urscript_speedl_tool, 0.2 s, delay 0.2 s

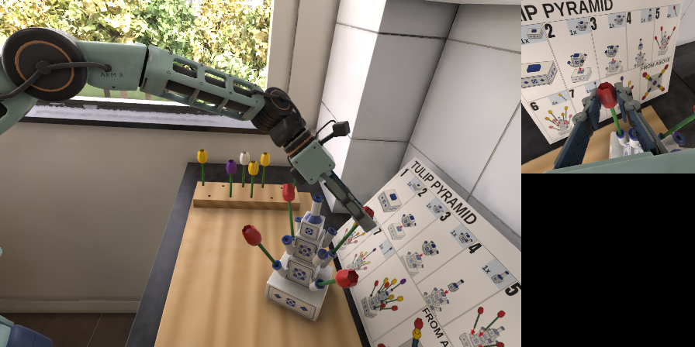R 232 353 454, 71 61 -35, -21 -30 -93, 26. Base. Camera 1468, 4 51 86, 100 -8 0

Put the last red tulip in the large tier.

speedl(in_tool([0.000, -0.002, 0.000, 0.00, 0.00, 0.00]), a=5)
rq_move(174)
set_base([0.000, 0.000, 0.00])
